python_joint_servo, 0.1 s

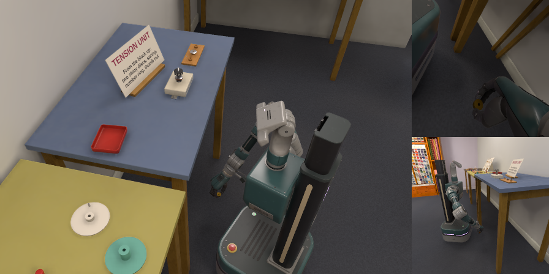R joints 61 55 -122 101 30 -6 25, 356 -148 191, -1 0 -100, 44 90 0, 18, tips 15 30 124, 24 63 125, 6 63 125, -10 43 56, -22 42 51. Torso joints 241. Base. Camera -176 835 1798, 37 -59 -72, -83 -55 1
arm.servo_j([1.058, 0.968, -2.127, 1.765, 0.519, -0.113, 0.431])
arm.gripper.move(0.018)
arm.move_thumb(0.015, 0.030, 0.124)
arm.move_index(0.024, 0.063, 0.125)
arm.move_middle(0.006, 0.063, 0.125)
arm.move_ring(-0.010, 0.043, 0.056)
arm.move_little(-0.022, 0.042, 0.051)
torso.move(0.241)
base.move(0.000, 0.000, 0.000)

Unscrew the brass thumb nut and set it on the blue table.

arm.servo_j([1.134, 1.119, -2.108, 1.923, 0.555, -0.199, 0.462])
arm.gripper.move(0.003)
arm.move_thumb(0.017, 0.045, 0.119)
arm.move_index(0.022, 0.055, 0.123)
arm.move_middle(0.006, 0.057, 0.123)
arm.move_ring(-0.011, 0.043, 0.056)
